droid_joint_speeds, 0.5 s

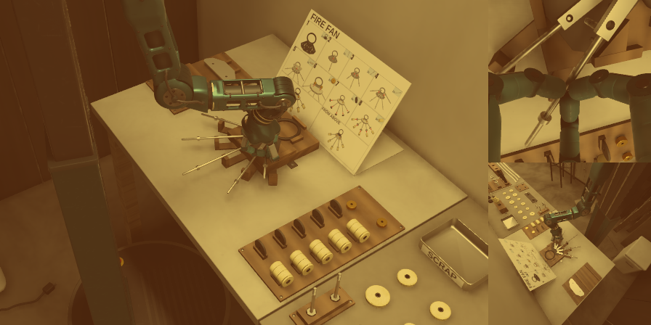R joints 7 4 83 11 -113 11, 379 -9 71, 23 3 -97, 92 -33 20, 3, tips 0 -13 136, 7 4 137, -7 4 137. Torso joints 844. Base. Camera -40 -1200 1324, 20 67 -71, 96 -27 1

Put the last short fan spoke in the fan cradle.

[0.06, 0.28, -0.52, -0.10, -0.01, -0.17, 1.00, 0.000, 0.000, 0.000, 0.000, 0.000, 0.000, 0.000, 0.000, 0.000, 0.000, 0.000, 0.000, 0.000]
